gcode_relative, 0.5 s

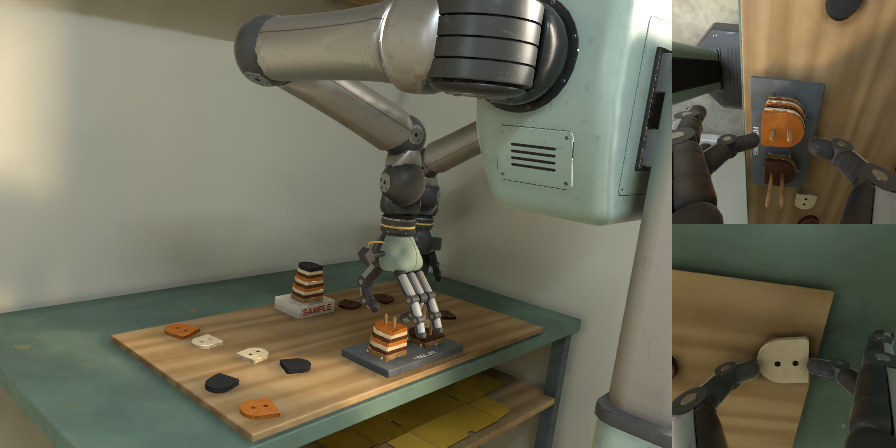R 612 -425 22, -1 0 -100, 20 -98 0, 47, tips 0 -34 132, 23 94 137, 0 30 130, -23 96 135. L 348 -7 94, -3 1 -100, 100 1 -3, 48, tips 0 34 130, 23 -87 140, 0 -32 133, -23 -87 140. Base. Camera -311 822 444, 69 -70 -18, -70 -71 10

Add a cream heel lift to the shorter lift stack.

T1 G91 G1 X-20.4 Y24.0 Z64.6 A0.1 B0.0 C-7.7 S31.8
T1 M100 (thumb) 0.0 1.8 -1.3
T1 M100 (index) 0.0 -1.4 1.3
T1 M100 (middle) 0.0 -4.2 -0.6
T1 M100 (ring) 0.0 -3.7 1.8
T2 G91 G1 X50.2 Y41.2 Z28.5 A0.2 B-0.6 C19.5 S54.2
T2 M100 (index) 0.0 -9.0 -6.6
T2 M100 (ring) 0.0 -6.8 -5.1
